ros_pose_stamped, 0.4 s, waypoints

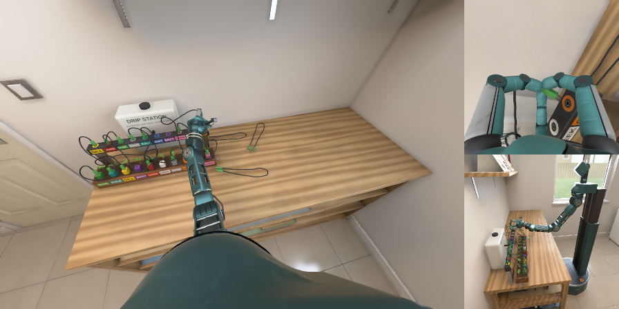R 782 -23 210, 94 -24 -26, -23 12 -96, 7, tips 0 -8 133, 9 5 137, -15 9 137. Base. Camera 105 -18 709, 62 -15 -77, -24 -97 0
pose: {position: {x: 0.7824, y: -0.0231, z: 0.2095}, orientation: {x: -0.467, y: 0.641, z: -0.471, w: 0.387}}
gripper: {position: 0.0069}
thumb: {thumb_x: 0.0000, thumb_y: -0.0084, thumb_z: 0.1328}
index: {index_x: 0.0086, index_y: 0.0050, index_z: 0.1375}
middle: {middle_x: -0.0147, middle_y: 0.0085, middle_z: 0.1368}
base: {forward: 0.0000, left: 0.0000, turn_left: 0.000}

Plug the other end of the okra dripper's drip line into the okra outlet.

pose: {position: {x: 0.7821, y: -0.0232, z: 0.1943}, orientation: {x: -0.467, y: 0.641, z: -0.471, w: 0.387}}
gripper: {position: 0.0004}
thumb: {thumb_x: 0.0000, thumb_y: -0.0026, thumb_z: 0.1282}
index: {index_x: -0.0114, index_y: -0.0060, index_z: 0.1202}
middle: {middle_x: 0.0052, middle_y: -0.0034, middle_z: 0.1219}
